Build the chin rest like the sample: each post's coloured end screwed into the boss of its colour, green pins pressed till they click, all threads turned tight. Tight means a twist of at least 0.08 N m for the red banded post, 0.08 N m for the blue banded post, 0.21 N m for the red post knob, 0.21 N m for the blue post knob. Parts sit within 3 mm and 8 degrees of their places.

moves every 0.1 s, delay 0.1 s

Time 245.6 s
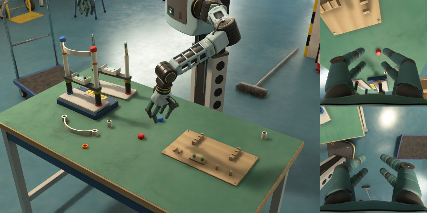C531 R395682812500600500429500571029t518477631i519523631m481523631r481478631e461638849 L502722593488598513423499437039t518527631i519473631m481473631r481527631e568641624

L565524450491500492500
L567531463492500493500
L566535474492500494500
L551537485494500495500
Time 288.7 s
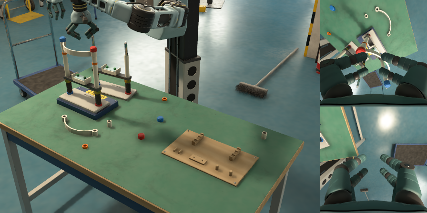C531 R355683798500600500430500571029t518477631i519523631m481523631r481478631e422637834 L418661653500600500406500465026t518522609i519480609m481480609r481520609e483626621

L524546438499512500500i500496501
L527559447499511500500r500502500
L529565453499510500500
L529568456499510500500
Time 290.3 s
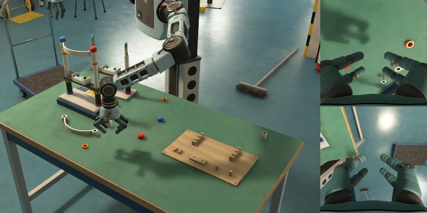C531 R355682797500600500430500571029t518477631i519523631m481523631r481478631e422637834 L451742591501600501401500510036t518527611i519474611m481474611r481526611e518654609

L511525484
hold
L502504498
hold
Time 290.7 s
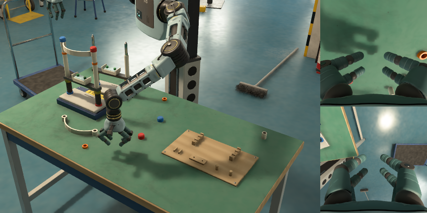C531 R355683797500600500430500571029t518477631i519523631m481523631r481478631e422637834 L454751585500600500401500514036t518527611i519474611m481474611r481526611e516658610

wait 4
L500499501
hold
hold
B499502496
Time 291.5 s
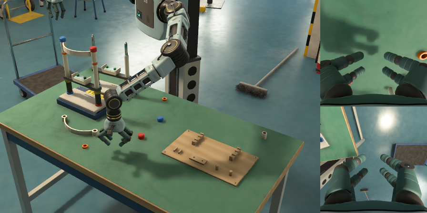C531 R355683797500600500430500571029t518477631i519523631m481523631r481478631e422637834 L454751585500600500401500514036t518527611i519474611m481474611r481526611e516658610

B497507484
B493514467
B490521451
L502500500500500500500 B488526440
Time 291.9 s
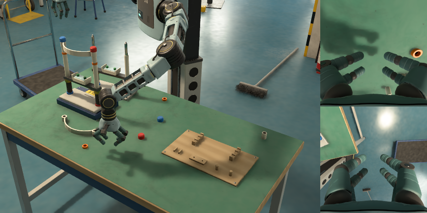C531 R362683805500600500435500576029t518477631i519523631m481523631r481478631e429637836 L447751587500600500402500521036t518527611i519474611m481474611r481526611e513658608

L502500500 B488528434
B488528433
B489526438
B491522449
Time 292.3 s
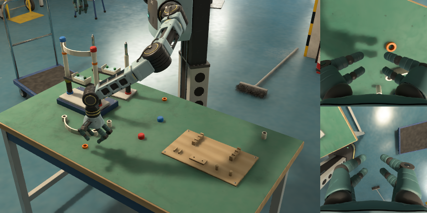C531 R389682823500600500451500587029t518477631i519523631m481523631r481478631e458637841 L430751593500600500408500539036t518527611i519474611m481474611r481526611e498658602

B493516463
B496508480
hold
hold
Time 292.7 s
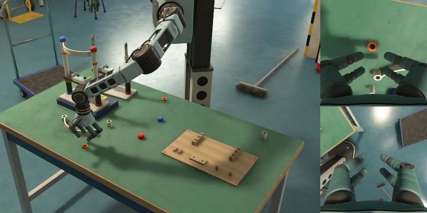C531 R402682829500600500459500591029t518477631i519523631m481523631r481478631e477637841 L421751597500600500412500548036t518527611i519474611m481474611r481526611e488658599

L500499501
hold
hold
hold
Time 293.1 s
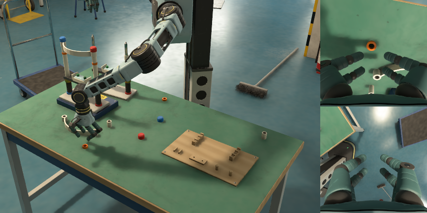C531 R401683830500600500459500591029t518477631i519523631m481523631r481478631e477637842 L421751597500600500412500548036t518527611i519474611m481474611r481526611e488658599

hold
hold
L502511499m500501500r500499500
L503522497t500497499i500504498m500505498r500495498
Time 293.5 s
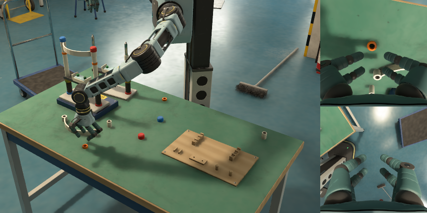C531 R401683830500600500459500591029t518477631i519523631m481523631r481478631e477637842 L421751597500600500412500548036t518527611i519474611m481474611r481526611e488658599

L503530496t500498499i500501499m500501499r500498499
L503529497t500496498i500505498m500505498r500495498
L502521499t500500499i500499500m500499500r500501500
Li500499500
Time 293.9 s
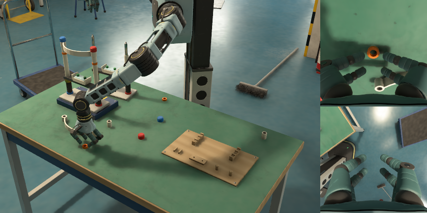C531 R401682830500600500459500591029t518477631i519523631m481523631r481478631e477637842 L422760596500600500412500548030t518524609i519477609m481477609r481523609e486662601

Lr500502500
hold
Lr500501500
Li500499500
Lt500488500i500511500m500511500r500488500
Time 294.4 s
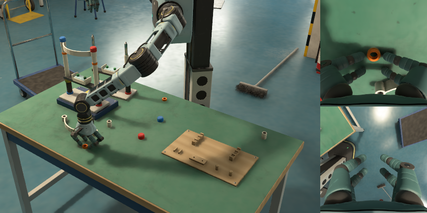C531 R402683830500600500459500591029t518477631i519523631m481523631r481478631e477637842 L422762596500600500412500548032t518525609i519476609m481476609r481524609e485663602

L500501499t500498499i500504498m500504498r500497498
Lt500495496i500509495m500509495r500491495
Lt500493495i500512492m500512492r500489492
Li500512494r500489494
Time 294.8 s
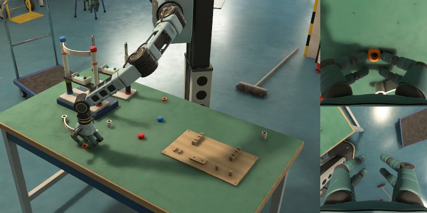C531 R401683830500600500459500591029t518477631i519523631m481523631r481478631e477637842 L422762596500600500412500548021t518519607i519482607m481484607r481517606e485664602

L501500500m500507497r500493497
Lt500493497m500503500r500497500
hold
L501492501i500511494
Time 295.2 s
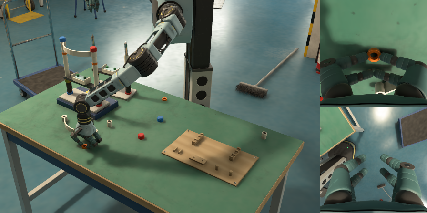C531 R401683830500600500459500591029t518477631i519523631m481523631r481478631e477637842 L422762596500600500412500548018t518518608i519483608m481493603r481508603e485664602

L500478503
L496460511500502500500
L491446522500505500500
L486438534500507500500
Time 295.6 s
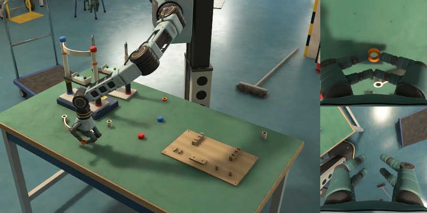C531 R401683830500600500459500591029t518477631i519523631m481523631r481478631e477637842 L421754598500600500413500548018t518518608i519483608m481493603r481508603e487661600

L482434542500509500500
L480433546501510500500
L479433548501510499500
L479433548501510499500
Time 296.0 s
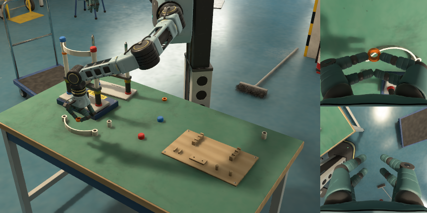C531 R401683830500600500459500591029t518477631i519523631m481523631r481478631e477637842 L415733611499600500418500557018t518518608i519483608m481493603r481508603e487654598

L480433549500510499500e477481509
L480432549500510500500e473479512
L480432549500510500500
L480433548501511500500
